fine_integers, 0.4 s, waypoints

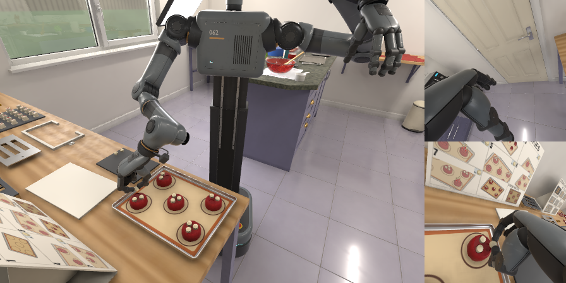R 588 -254 55, -1 1 -100, 43 -90 -1, 1, tips 17 32 108, 25 55 109, 6 45 63, -13 42 57. L 440 358 445, 0 -2 -100, -97 -24 0, 96, tips 17 13 122, 29 -106 123, 6 -107 125, -18 -107 121. Base. Camera 1081 56 572, -84 -11 -53, -14 99 2
58811,-25378,5476,-30544,-6888,124,130,1667,3225,10755,2469,5545,10925,560,4464,6329,-1348,4207,5680,44038,35803,44477,24663,-19250,136,9600,1693,1266,12196,2906,-10598,12349,560,-10691,12459,-1799,-10700,12100,0,0,0

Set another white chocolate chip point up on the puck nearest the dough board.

58895,-25393,4897,-30576,-6891,12,0,1820,3816,10508,2471,4961,10592,560,4466,6320,-1332,4171,5709,43984,35759,44524,24663,-19251,139,9600,1693,1265,12196,2906,-10598,12349,560,-10691,12459,-1799,-10700,12100,1,-3,-2
